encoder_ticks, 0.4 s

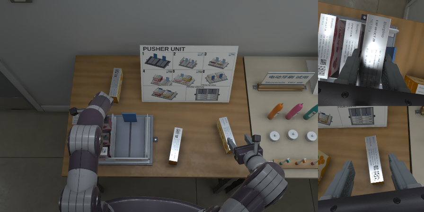R joints 44 -5 71 97 104 43 22, 408 -317 1005, 72 22 -66, 29 -96 -1, 62. L joints 3 13 59 69 146 -44 116, 452 295 988, -2 39 -92, 100 6 1, 39. Torso joints 788. Base. Camera 21 -22 2254, 38 2 -92, 7 -100 0
2547,1996,2855,3153,3229,2538,2302,62,2080,2191,2723,2831,3711,1545,3371,39,788,0,0,2048

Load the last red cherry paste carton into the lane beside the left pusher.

2547,1996,2855,3153,3229,2537,2302,62,2113,2245,2718,2803,3725,1589,3335,35,788,0,0,2048
